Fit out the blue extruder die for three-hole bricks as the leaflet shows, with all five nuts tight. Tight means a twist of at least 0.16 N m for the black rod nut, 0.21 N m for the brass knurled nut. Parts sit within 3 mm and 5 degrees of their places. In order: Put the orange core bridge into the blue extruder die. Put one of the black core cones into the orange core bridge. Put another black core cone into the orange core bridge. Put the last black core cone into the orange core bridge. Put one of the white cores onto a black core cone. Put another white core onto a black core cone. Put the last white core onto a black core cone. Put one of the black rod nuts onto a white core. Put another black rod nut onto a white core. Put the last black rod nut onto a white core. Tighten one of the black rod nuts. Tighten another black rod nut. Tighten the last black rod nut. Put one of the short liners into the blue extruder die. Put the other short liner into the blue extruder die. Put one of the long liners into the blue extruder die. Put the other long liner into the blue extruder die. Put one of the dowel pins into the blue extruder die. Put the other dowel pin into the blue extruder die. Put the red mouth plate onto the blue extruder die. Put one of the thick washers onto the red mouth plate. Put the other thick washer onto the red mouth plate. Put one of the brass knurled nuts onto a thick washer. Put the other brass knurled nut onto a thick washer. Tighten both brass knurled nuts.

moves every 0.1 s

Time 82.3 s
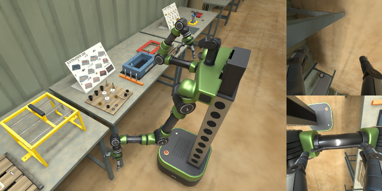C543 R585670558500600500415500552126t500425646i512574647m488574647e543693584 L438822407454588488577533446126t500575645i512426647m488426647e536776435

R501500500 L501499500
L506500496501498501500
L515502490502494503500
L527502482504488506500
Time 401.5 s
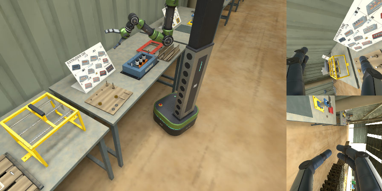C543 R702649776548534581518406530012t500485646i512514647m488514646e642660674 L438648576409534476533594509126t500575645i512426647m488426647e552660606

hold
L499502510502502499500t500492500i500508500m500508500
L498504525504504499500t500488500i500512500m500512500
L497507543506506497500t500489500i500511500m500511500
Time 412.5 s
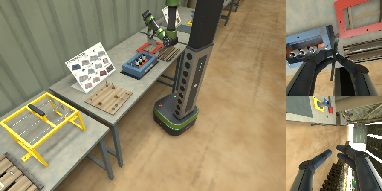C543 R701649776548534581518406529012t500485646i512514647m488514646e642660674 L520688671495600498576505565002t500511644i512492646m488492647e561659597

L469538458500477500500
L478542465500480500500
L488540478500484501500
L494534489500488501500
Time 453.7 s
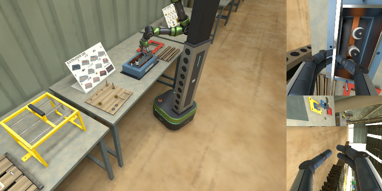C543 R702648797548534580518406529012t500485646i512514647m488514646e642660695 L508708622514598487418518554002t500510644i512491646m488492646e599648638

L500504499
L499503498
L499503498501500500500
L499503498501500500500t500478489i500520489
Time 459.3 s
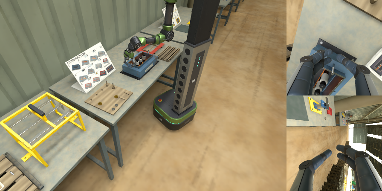C543 R702648797548534580518406529012t500485646i512514647m488514646e642660695 L471712578506600499401506514012t500515645i512486647m488486647e554660628

L455503448500484503500
L455504448500484502500
L455504448500484502500
L456505449499485503500
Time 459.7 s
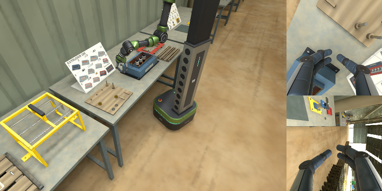C543 R702648797548534581518406529012t500485646i512514647m488514646e642660695 L457713563504600500400504498012t500515645i512486647m488486647e538658615

L456506449499485503500
L459507452499486503500
L462508456499487502500
L471512467499489502500
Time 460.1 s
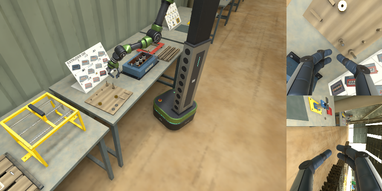C543 R702648796548534581518406529012t500485646i512514647m488514646e642660695 L440716545502600500402502479012t500515645i512486647m488486647e523652602

L482515479499492502500
L492514490500495501500
hold
hold
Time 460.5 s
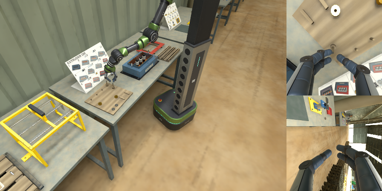C543 R702648796548534581518406529012t500485646i512514647m488514646e642660695 L435721539501600501404501472012t500515645i512486647m488486647e517647597

L501500501
L501500501499500501500
hold
L501499500
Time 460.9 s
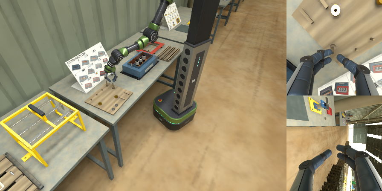C543 R702648796548534580518406529012t500485646i512514647m488514646e642660695 L435721539500600500404500471012t500515645i512486647m488486647e517648598

L501499500
hold
hold
L502500501
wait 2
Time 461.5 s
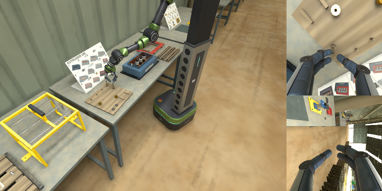C543 R702648796548534581518406529012t500485646i512514647m488514646e642660695 L435721539500600500404500471012t500515645i512486647m488486647e518648598

hold
L501507501t500505501i500495500m500495500
L501515502
L501520502
L501519501t500502500
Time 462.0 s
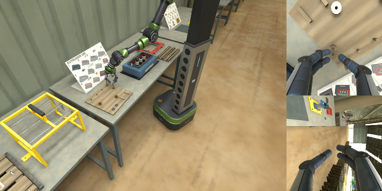C543 R702648796548534580518406529012t500485646i512514647m488514646e642660695 L435725540500600500404500471020t500519646i512482647m488482647e517648598

L501512501500500500500
L501506500
L501501500
hold
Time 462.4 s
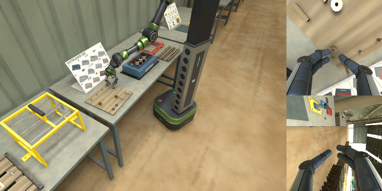C543 R702648796548534581518406529012t500485646i512514647m488514646e642660695 L435729540500600500404500471022t500520646i512481647m488481647e516647597

hold
Lt500495500i500506500m500505500
hold
Lt500495500i500506500m500505500
Lt500494500i500506500m500505500
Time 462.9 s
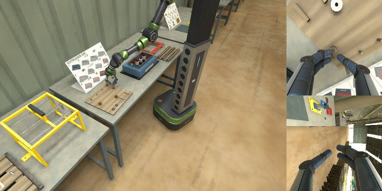C543 R702648796548534580518406529012t500485646i512514647m488514646e642660695 L435729540500600500404500471011t500515646i512487647m488486647e516647597

Lt500495500i500506500m500505500
Lt500494500i500506500m500505500
Lt500494500i500506500m500505500
Lt500495500m500505500
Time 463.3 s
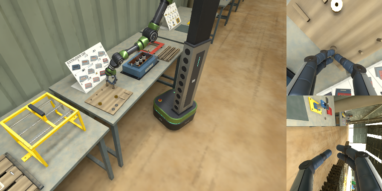C543 R702648796548534580518406529012t500485646i512514647m488514646e642660695 L435729540500600500404500471000t500508646i512493648m488491647e516647597

Lt500498499i500502499m500501499
hold
L501498500m500500499
L500496501
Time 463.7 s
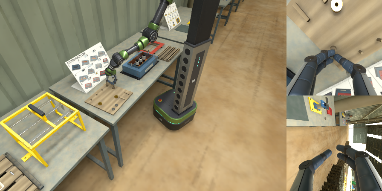C543 R702648796548534581518406529012t500485646i512514647m488514646e642660695 L435728540500600500404500471000t500508645i512494647m488491646e516647597

L500494501m500501500
hold
L501497500
hold
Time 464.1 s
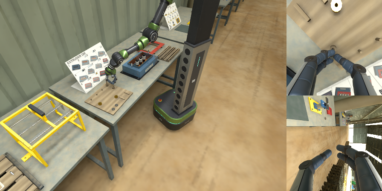C543 R702648796548534580518406529012t500485646i512514647m488514646e642660695 L435727540500600500404500471000t500508645i512494647m488491647e516647597

hold
L501488500
L502476502500501500500
L506464514500507500500
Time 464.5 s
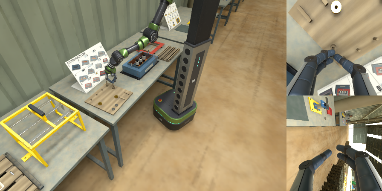C543 R702648796549534581518406529012t500485646i512514647m488514646e642660695 L435724540500600500404500472000t500508645i512494647m488491647e517648598

L512460528500514500500
L519464544500520500500
L523470553501522500500
L525477559501523500500
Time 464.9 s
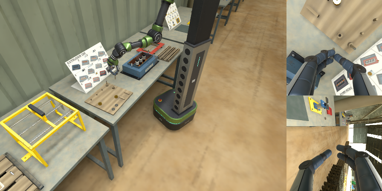C543 R702648796549534580518406529012t500485646i512514647m488514646e642660695 L441711555500600500400500493000t500508645i512494647m488491647e526654607

L526481561501523499500
L526484562501523499500
L526486562501523500500
L526489562501523500500
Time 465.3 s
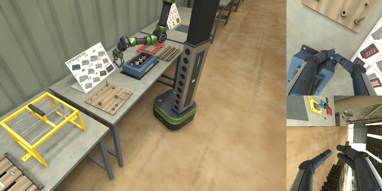C543 R702648797549534580518406529012t500485646i512514647m488514646e642660695 L449707573500600499401500516000t500508645i512494647m488491647e538658617

L526491563501523500500
L527492563500523499500
L527494563501523499500
L526496563501523500500
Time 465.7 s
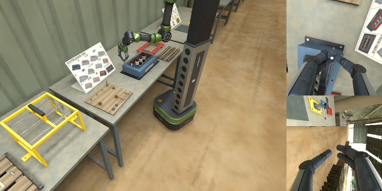C543 R702648797549534580518406529012t500485646i512514647m488514646e642660695 L459703596500600499411501545000t500508645i512494647m488491647e550660625

L526497563501523500500
L526499563501523500500
L526500563501523500500
L526502563501523500500
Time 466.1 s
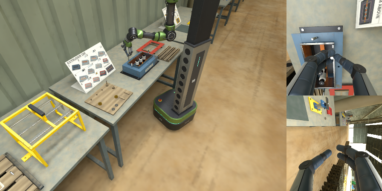C543 R702648797549534580518406529012t500485646i512514647m488514646e642660695 L468703618500600499426500567000t500508645i512494647m488491647e561660630

L526502562501523499500
L524503557501521499500
L522503551501519500500
L517506539501515500500
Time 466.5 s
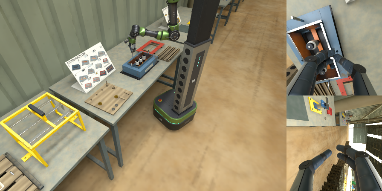C543 R702649797548534580518406529012t500485646i512514647m488514646e642660695 L476704637500600499444501583000t500508645i512494647m488491647e570659629

L512508527501511500500
L506507514
hold
hold
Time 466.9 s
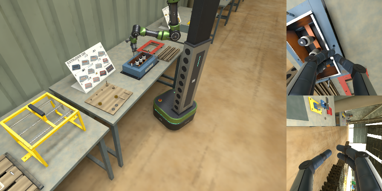C543 R702649797548534580518406529012t500485646i512514647m488514646e642660695 L478706642500600499450500587000t500508645i512494647m488491647e573658628

L500500500
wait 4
L499499498
hold
hold
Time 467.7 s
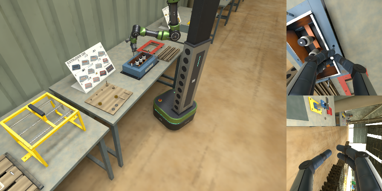C543 R702648797548534580518406529012t500485646i512514647m488514646e642660695 L478706642500600500450500587000t500508645i512494647m488491647e572658628

L500500499
hold
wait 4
L500508499
L499515498
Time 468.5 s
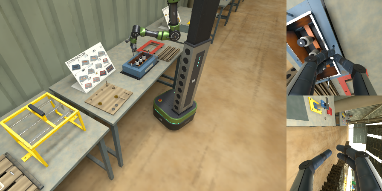C543 R702648797548534580518406529012t500485646i512514647m488514646e642660695 L478707642500600500450500587000t500508645i512494647m488491647e572658628

L500518498
L500516499
L500513500
L499511501
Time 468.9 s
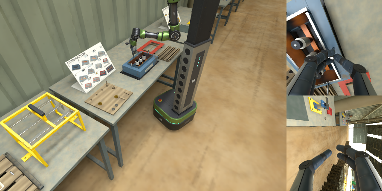C543 R702648797548534580518406529012t500485646i512514647m488514646e642660695 L477713642500600500450500587000t500508645i512494647m488491647e572658628

hold
hold
hold
L500500499
hold
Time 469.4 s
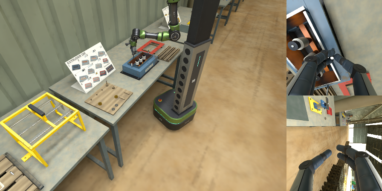C543 R702648797548534580518406529012t500485646i512514647m488514646e642660695 L477714642500600500450500587000t500508645i512494647m488491647e572658628

hold
L500505500
L500510500
L500512500
L500511500
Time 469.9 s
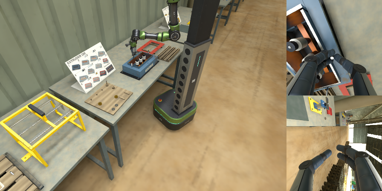C543 R702649797548534580518406529012t500485646i512514647m488514646e642660695 L477717642500600500450500587000t500508645i512494647m488491647e572658628

L499507500
L500504499
hold
hold
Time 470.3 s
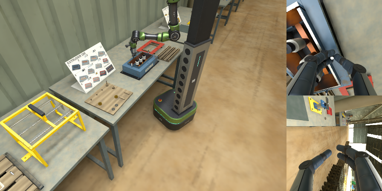C543 R702648797548534580518406529012t500485646i512514647m488514646e642660695 L477719642500600500450500587000t500508645i512494647m488491647e572658628

hold
Lt500500499
Lt500504500i500496500m500497500
Lt500509500i500491500m500493500
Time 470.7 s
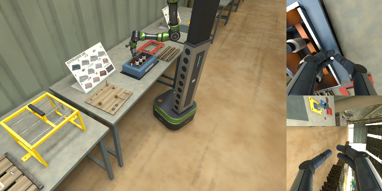C543 R702649797548534580518406529012t500485646i512514647m488514646e642660695 L477719642500600500450500587000t500509645i512493647m488491647e572658628

Lt500509501i500490500m500492500
Li500490500m500493500
Lt500503500i500495500
Lm500499500
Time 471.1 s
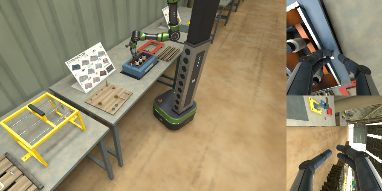C543 R702648797548534580518406529012t500485646i512514647m488514646e642660695 L477719642500600500450500587017t500517646i512483646m488483647e572658628

hold
L500494499
L500483499
L494478489500496500500
L485481473500490500500
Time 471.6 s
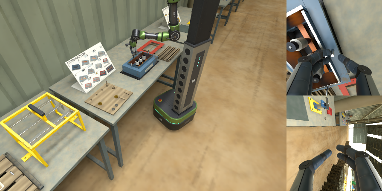C543 R702648797548534580518406529012t500485646i512514647m488514646e642660695 L477715642500600500449500586018t500518645i512483646m488483647e572658628

L475488457500483500500
L469493447500480500500
L467496443500478500500
L467497441500478500500
